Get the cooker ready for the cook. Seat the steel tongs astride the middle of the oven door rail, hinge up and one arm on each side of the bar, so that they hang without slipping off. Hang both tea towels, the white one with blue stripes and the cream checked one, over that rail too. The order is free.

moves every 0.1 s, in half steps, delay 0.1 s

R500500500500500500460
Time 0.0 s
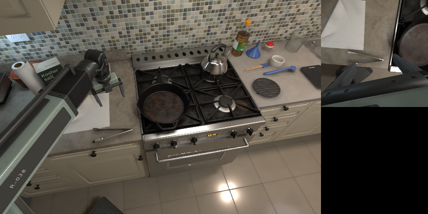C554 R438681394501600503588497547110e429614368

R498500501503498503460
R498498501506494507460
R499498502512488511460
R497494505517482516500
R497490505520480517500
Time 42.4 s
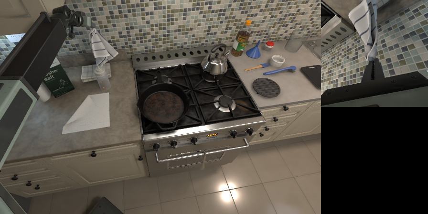C554 R401643506516561577402500520004e390602429

hold
hold
R518500490
R540500480
R566500468
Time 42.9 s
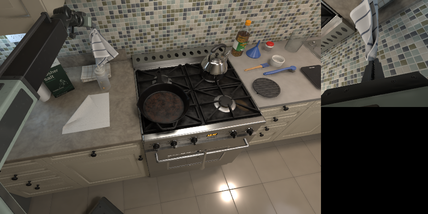C554 R404644505516562577402500520004e391602429

R582500459
R592500452
R593500447
R594498443
R592496439
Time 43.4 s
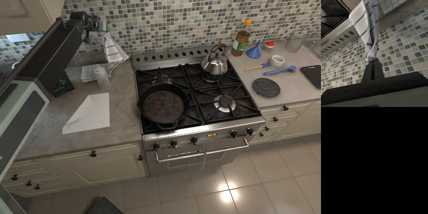C554 R426644492515562577402500519004e410602418

R589492436504500499500
R584486433506500500500
R580480426510500499500
R573474424514500498500
R566466420516502497500
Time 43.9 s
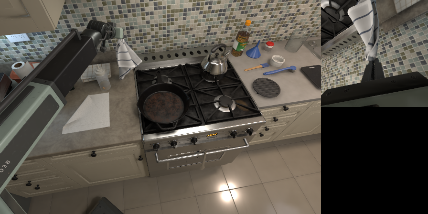C554 R449640474515557581402499519004e430602399

R561460417520504498500
R560456413520506498500
R560458415520508496500
R565466416515508495500
R567472417512508497500
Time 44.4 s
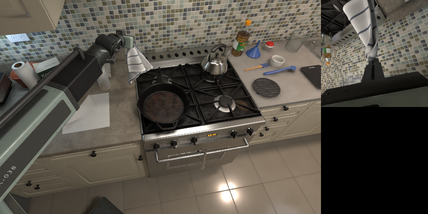C554 R465630452521542588403498524004e440602372

R572480418508510498500
R574486420506510498500
R575490417503510497500
R577492415501510498500
R575496417502510499500
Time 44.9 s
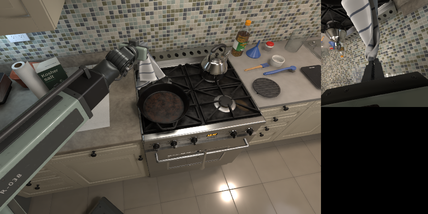C554 R484626429529536589405499531004e451602351

R575500417500510500500
R575502415499510498500
R572502414498510499500
R572502414498510501500
R572502414498510501500
